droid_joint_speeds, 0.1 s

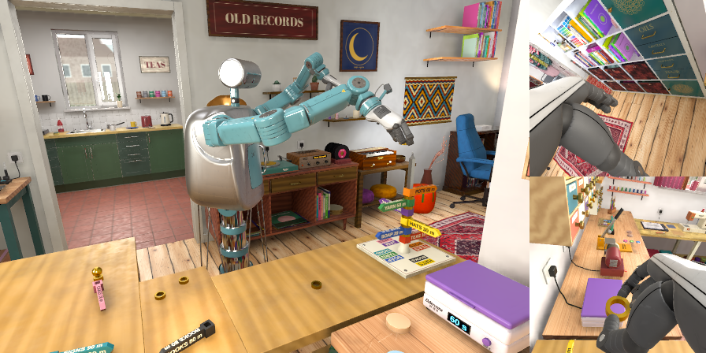R joints 101 40 -74 70 44 -90 109, 674 -374 398, 52 14 -84, 26 -97 0, 15, tips 17 25 106, 17 66 108, 7 45 65. L joints 125 48 -77 101 87 -99 52, 469 229 495, 0 0 -100, -100 0 0, 96, tips 15 12 123, 21 -106 124, 4 -106 125. Torso joints 382. Base. Camera 478 -1324 559, -22 94 -26, 97 22 -3

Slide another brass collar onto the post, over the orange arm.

[-0.01, 0.00, 0.00, -0.02, 0.00, 0.02, -0.01, 0.87, 0.000, 0.000, 0.000, 0.000, 0.000, 0.000, 0.000, 0.000, 0.000, 0.00, -0.02, -0.01, -0.01, -0.01, 0.00, 0.01, 0.00, 0.000, 0.000, 0.000, 0.000, 0.000, 0.000, 0.000, 0.000, 0.000, 0.000, 0.023, 0.050, 0.29]
